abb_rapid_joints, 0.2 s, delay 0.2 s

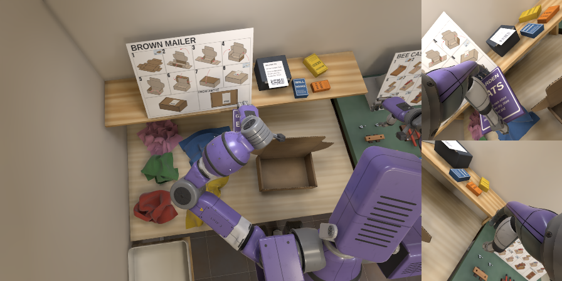R joints 87 64 -19 121 69 -102 28, 479 -304 350, 8 -8 -99, 99 13 7, 44, tips 15 17 124, 21 76 125, 4 76 126, -13 76 122. L joints 116 51 -53 117 70 -103 46, 505 190 362, 2 8 -100, -99 14 0, 96, tips 17 25 117, 22 -115 119, 4 -115 123, -12 -114 117. Torso joints 391. Base. Camera 175 355 1216, 32 -3 -95, -13 -99 -1
T_ROB_R: MoveAbsJ [87.2,63.6,-18.8,121.3,68.7,-101.5,28.4], vmax, fine, tool0;
T_ROB_R: g_MoveTo 44.2;
T_ROB_R: Set_thumb [15.3,17.1,124.3];
T_ROB_R: Set_index [20.9,76.3,125.3];
T_ROB_R: Set_middle [4.2,76.3,125.6];
T_ROB_R: Set_ring [-13.0,76.3,121.7];
T_ROB_L: MoveAbsJ [116.4,50.5,-53.0,116.5,69.9,-103.0,46.2], vmax, fine, tool0;
T_ROB_L: g_MoveTo 96.0;
T_ROB_L: Set_thumb [16.6,24.9,116.6];
T_ROB_L: Set_index [21.7,-114.8,118.8];
T_ROB_L: Set_middle [4.2,-114.5,122.9];
T_ROB_L: Set_ring [-12.1,-114.3,117.4];
Set_torso [391.2];
Set_base [0.0,0.0,0.0];

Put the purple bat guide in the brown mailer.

T_ROB_R: g_MoveTo 44.6;
T_ROB_R: Set_thumb [15.4,17.6,124.3];
T_ROB_R: Set_index [21.0,76.7,125.4];
T_ROB_R: Set_middle [4.2,76.2,125.6];
T_ROB_L: MoveAbsJ [116.5,50.5,-52.9,116.5,70.0,-103.0,46.2], vmax, fine, tool0;
T_ROB_L: Set_thumb [11.6,18.9,117.6];
T_ROB_L: Set_index [21.6,-99.9,123.8];
T_ROB_L: Set_middle [4.9,-97.2,125.6];
T_ROB_L: Set_ring [-11.4,-110.2,118.9];
Set_base [0.0,-6.7,0.0];
